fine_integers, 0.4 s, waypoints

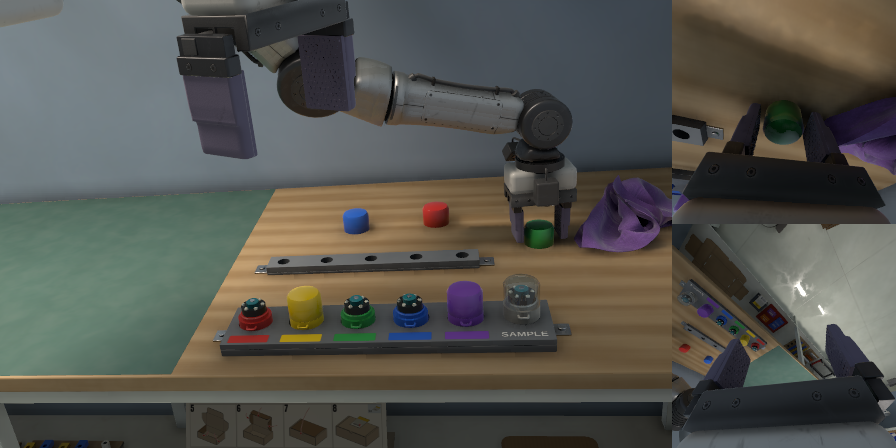R 446 49 383, 0 0 -100, 0 -100 0, 94. L 386 655 23, 0 0 -100, 81 58 0, 54. Base. Camera 752 -289 500, -57 71 -41, 80 58 -11
44623,4948,38253,31415,-7,-7,9400,38591,65468,2293,14388,27923,-35,5393,0,0,0

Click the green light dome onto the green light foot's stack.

44653,4953,38237,31415,-7,-6,9400,38585,65472,2295,14377,27930,-33,3493,-4,-4,0
